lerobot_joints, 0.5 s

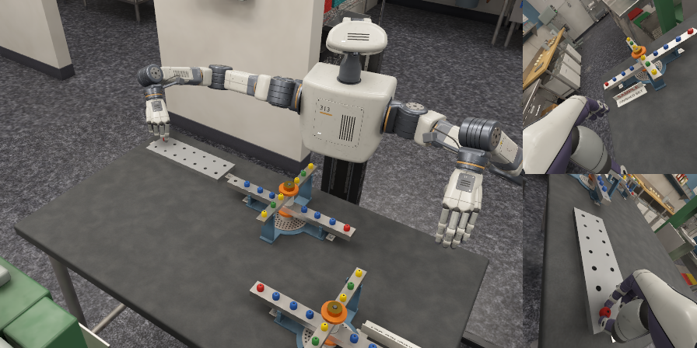R joints 117 116 -96 96 113 -90 -58, 300 -581 31, 1 1 -100, 74 68 2, 5, tips 15 32 124, 16 60 125, 6 44 71, -10 40 63, -21 39 57. L joints 96 64 -58 95 78 -95 27, 557 383 212, 0 0 -100, -100 0 0, 96, tips 15 12 123, 21 -106 124, 4 -106 125, -13 -107 122, -28 -104 102. Torso joints 545. Base. Camera 1465 308 971, -73 -32 -61, -41 91 2
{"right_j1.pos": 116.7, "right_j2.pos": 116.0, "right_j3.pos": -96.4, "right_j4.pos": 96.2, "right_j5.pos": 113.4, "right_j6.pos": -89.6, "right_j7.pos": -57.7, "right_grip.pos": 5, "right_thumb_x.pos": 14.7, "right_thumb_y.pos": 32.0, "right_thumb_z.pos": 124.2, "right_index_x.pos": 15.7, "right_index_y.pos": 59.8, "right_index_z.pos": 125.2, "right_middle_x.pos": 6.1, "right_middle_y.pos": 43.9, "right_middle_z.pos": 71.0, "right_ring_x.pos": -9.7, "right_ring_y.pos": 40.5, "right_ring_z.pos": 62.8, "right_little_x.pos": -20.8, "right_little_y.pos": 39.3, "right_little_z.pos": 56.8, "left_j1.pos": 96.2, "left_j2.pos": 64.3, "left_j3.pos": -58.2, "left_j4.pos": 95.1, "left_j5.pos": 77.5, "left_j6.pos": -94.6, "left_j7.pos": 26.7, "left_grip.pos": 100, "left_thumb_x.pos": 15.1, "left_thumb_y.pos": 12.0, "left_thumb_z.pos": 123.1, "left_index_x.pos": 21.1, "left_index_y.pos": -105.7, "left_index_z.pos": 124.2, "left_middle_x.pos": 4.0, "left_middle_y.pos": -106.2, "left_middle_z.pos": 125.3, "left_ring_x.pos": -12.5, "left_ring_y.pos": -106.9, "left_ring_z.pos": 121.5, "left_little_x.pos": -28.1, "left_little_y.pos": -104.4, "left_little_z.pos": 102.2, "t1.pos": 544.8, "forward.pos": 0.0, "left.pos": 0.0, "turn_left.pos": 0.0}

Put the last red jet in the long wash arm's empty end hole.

{"right_j1.pos": 116.4, "right_j2.pos": 113.9, "right_j3.pos": -91.3, "right_j4.pos": 96.9, "right_j5.pos": 114.4, "right_j6.pos": -92.7, "right_j7.pos": -53.3, "right_grip.pos": 0, "right_thumb_x.pos": 15.7, "right_thumb_y.pos": 40.5, "right_thumb_z.pos": 122.2, "right_index_x.pos": 16.7, "right_index_y.pos": 52.9, "right_index_z.pos": 123.2, "right_middle_x.pos": 6.1, "right_middle_y.pos": 44.1, "right_middle_z.pos": 66.0, "right_ring_x.pos": -9.7, "right_ring_y.pos": 40.5, "right_ring_z.pos": 58.8, "right_little_x.pos": -20.8, "right_little_y.pos": 40.2, "right_little_z.pos": 52.9, "left_j1.pos": 96.2, "left_j2.pos": 64.3, "left_j3.pos": -58.2, "left_j4.pos": 95.1, "left_j5.pos": 77.5, "left_j6.pos": -94.5, "left_j7.pos": 26.7, "left_grip.pos": 100, "left_thumb_x.pos": 15.1, "left_thumb_y.pos": 12.0, "left_thumb_z.pos": 123.1, "left_index_x.pos": 21.1, "left_index_y.pos": -105.7, "left_index_z.pos": 124.2, "left_middle_x.pos": 4.0, "left_middle_y.pos": -106.2, "left_middle_z.pos": 125.3, "left_ring_x.pos": -12.5, "left_ring_y.pos": -106.9, "left_ring_z.pos": 121.5, "left_little_x.pos": -28.1, "left_little_y.pos": -104.4, "left_little_z.pos": 102.2, "t1.pos": 544.9, "forward.pos": 0.0, "left.pos": 0.0, "turn_left.pos": 0.0}
